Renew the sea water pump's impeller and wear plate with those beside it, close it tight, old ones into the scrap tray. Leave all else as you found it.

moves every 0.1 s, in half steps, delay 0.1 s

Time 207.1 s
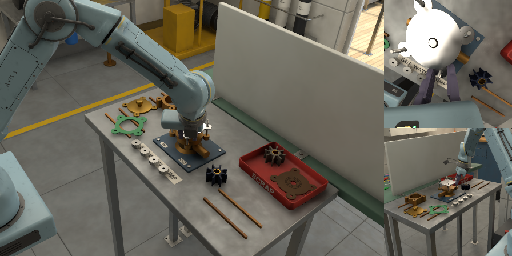C538 R504665451504594534599500489024e433574433

R500510500
R500508500
R500508500
R500508500
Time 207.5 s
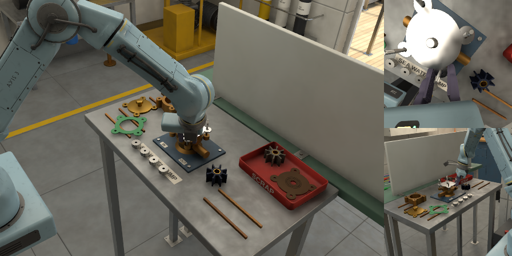C538 R504668451504594534599500489024e434575433

R500510500
R500510500
R500508500
R500508500
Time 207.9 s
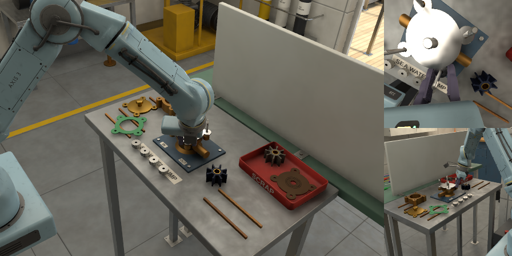C538 R504670451504594534599500489024e435576433

R500508500500500500500
R500506500
R498502499
R498500499500500500500
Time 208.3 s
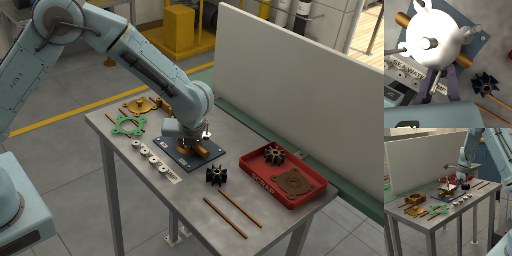C538 R504671451504594534599500489024e436576434

hold
hold
R500500500500500500510
R500500500500500500509
hold
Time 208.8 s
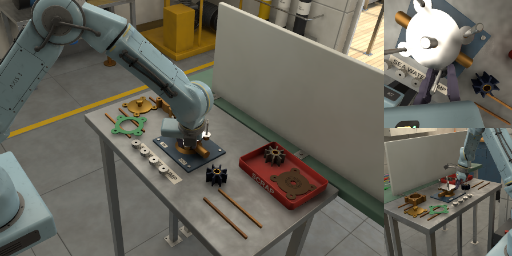C538 R504671451504594534599500489033e436576434

hold
hold
hold
R505478496
R505450494
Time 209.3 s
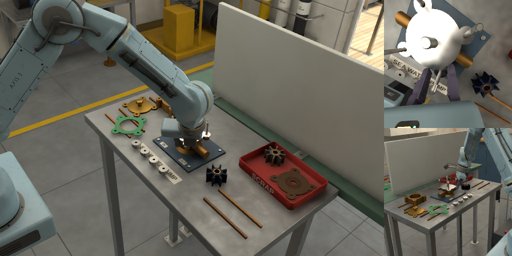C538 R505670450504594534599500489033e435576433

R501420498500496500500
R496410512497486501497
R486430536493464501500
R477460562491440500496
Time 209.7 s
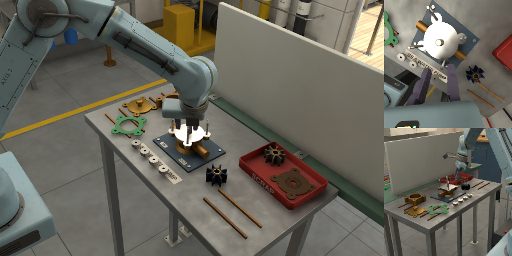C538 R504653453499595532600500502030e429571433

R472486578490426497500
R473498576488426496500
R474502574489426495500
R473502576492424494497
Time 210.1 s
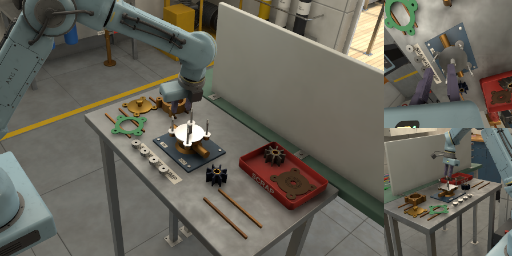C538 R497651472486597518579500562027e430574439

R473500576492426494500
R474500577493426492500
R475502575496426491500
R475502575496426489496
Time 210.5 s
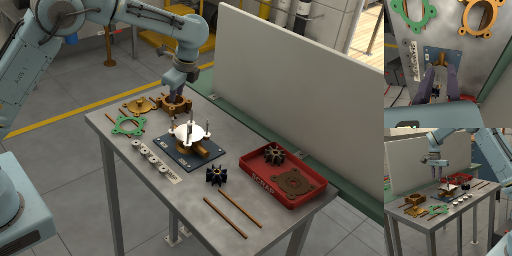C538 R492651487485599506539500592026e431577447

R476500578497426487500
R477500576499426488500
R479500577501426489500
R478502579503426490497
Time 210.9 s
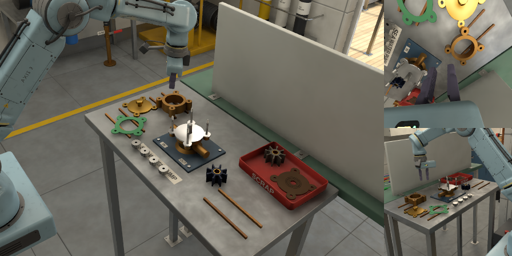C538 R487651504493600499482500598022e430580454

R476512578504428488500
R480528571505434491500
R487560547503456495500e515524519
R495588522502478496500
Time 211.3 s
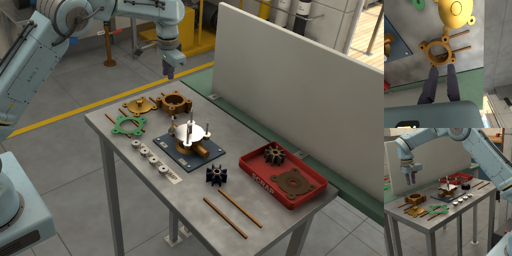C538 R483658519500600499439501579019e431585460

R497580505
R497554501
R500528500
hold
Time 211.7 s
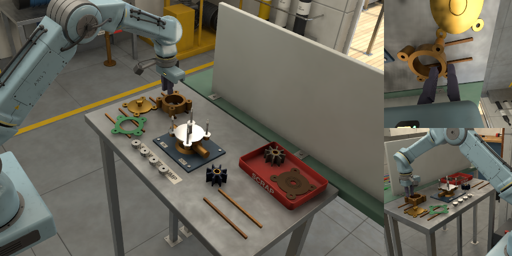C538 R483671519500600499437501578019e434589462

hold
hold
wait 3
R500512500502498501500
R501524503
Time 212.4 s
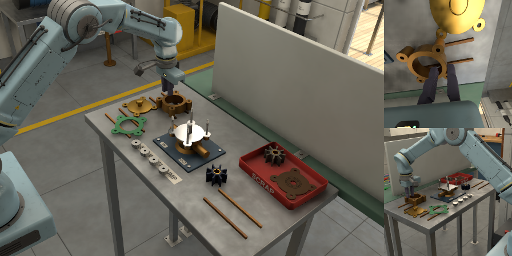C538 R483672519500600500437500577019e434589462

R501532503
R500534500500500500496
R504528497
R505520494
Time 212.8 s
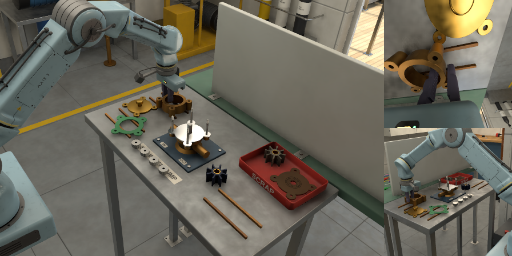C538 R483679519500600500436500577015e436591464

hold
R501502498
hold
R500500500500500500485
hold
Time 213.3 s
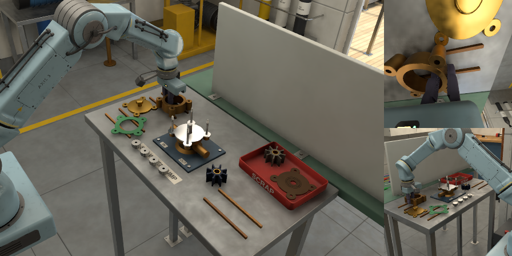C538 R483680519500600500436500577015e436592464

hold
hold
hold
hold
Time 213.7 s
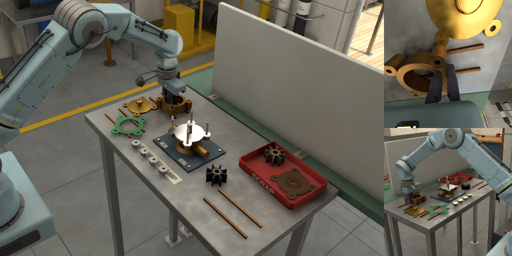C538 R483680519500600500436500577010e436592464

hold
hold
R500476500
R500448500500500500500
R503414499
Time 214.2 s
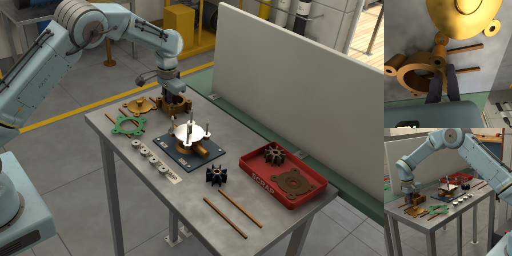C538 R483678519499600501436499577010e435590462

R501390498
R502382492
R506392476
R515426445
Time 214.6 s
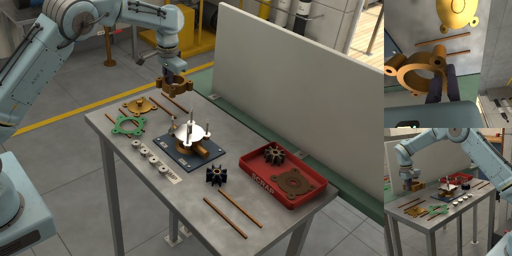C538 R484655518500600501436499577010e430583458

R523460415
R529480398
R528490396
R527496395
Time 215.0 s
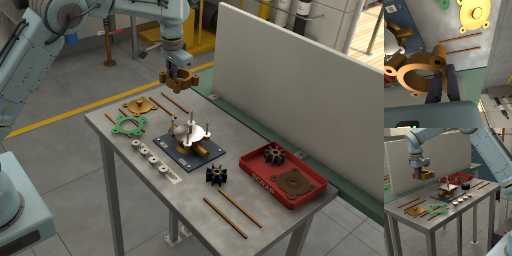C538 R489648499499600501436499577010e429575445

R527496395
R526496401496502498500
R526502410
R517518441
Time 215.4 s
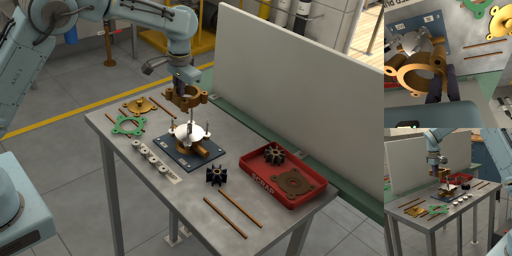C538 R495649477500600501437499578010e429572435

R507528472
R501518494
R499502497
hold
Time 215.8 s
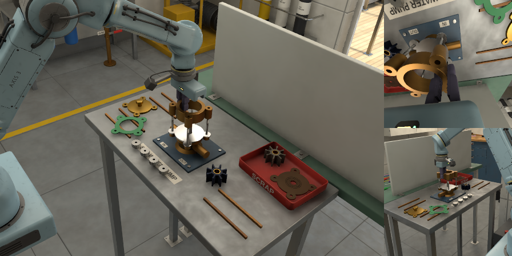C538 R496654471499600500437499578010e430572434

hold
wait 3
R498496499497500496500
R499498497
R499500497
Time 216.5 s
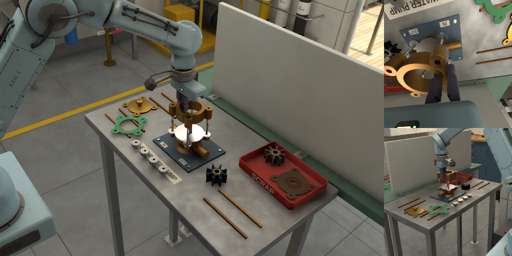C538 R496654471500600500437500578010e430572434

R501504498
R500506500
R500506500
R498504499
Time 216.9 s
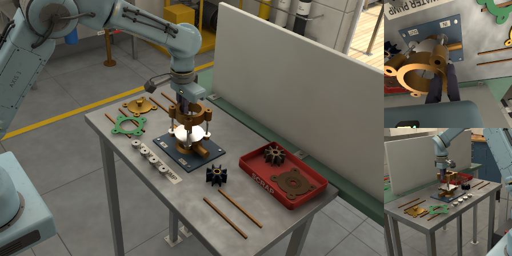C538 R496656471500600500437500578010e431572434

R498504499
R501504498
R501506498
R500506500
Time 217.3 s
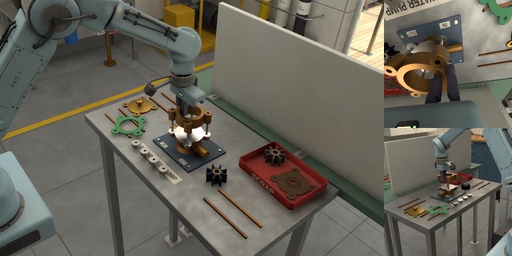C538 R496658470500600500437500578010e431573435

R498504499
R498504499
R501504498
R500506500
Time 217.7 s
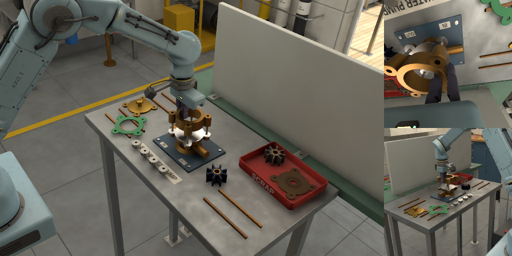C538 R496661470500600500437500578010e432574435

R500506500
R498506499
R499506497
R500504500
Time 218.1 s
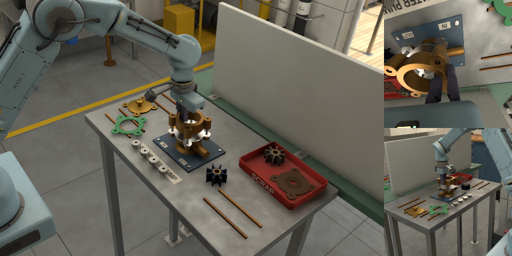C538 R496663470500600500437500578010e433574435

R500504500
R500504500
R501506498
R500506500
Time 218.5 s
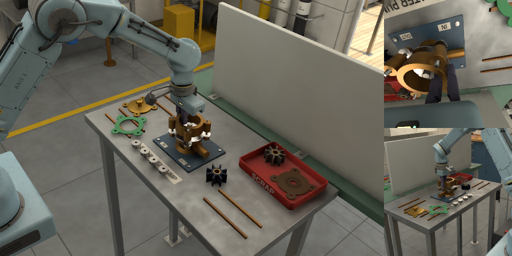C538 R496666470500600500437500578010e434575436

R498504499
R498504499
R501504498
R500502500
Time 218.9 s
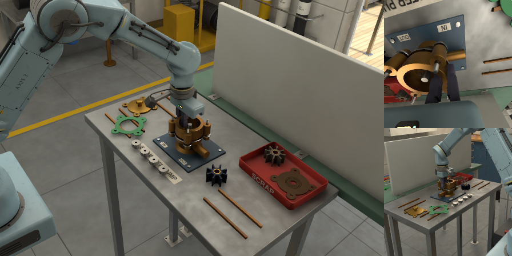C538 R496668470500600500437500578010e435576436

R500494500
hold
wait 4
R498494499498500499510
R498500499500500500509
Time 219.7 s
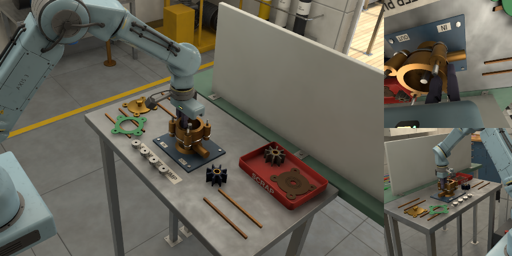C538 R496668471500600500437500578010e435576436

hold
hold
hold
hold
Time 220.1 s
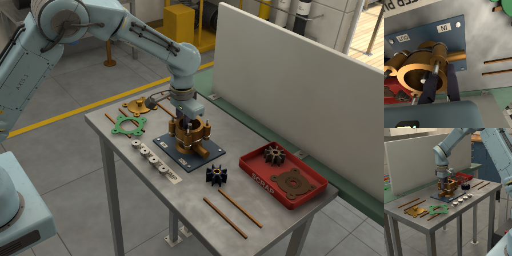C538 R496668470500600500437500578019e435576436

R499478502
R496452503500502500505
R505428491500504500500
R520420474500506500518
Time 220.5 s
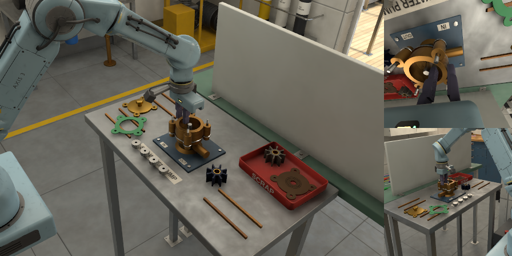C538 R496659470500600500438500579024e431573435

R541444447500514500500
R554476424500518500522
R564498414499520502500
R565502412500522500522
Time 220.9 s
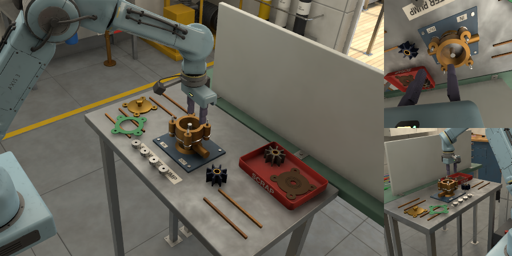C538 R507651455500600500448500586053e434574429

R561512415500522500500
R554528424500520500509
R535560453500512500500
R518586478500506500500
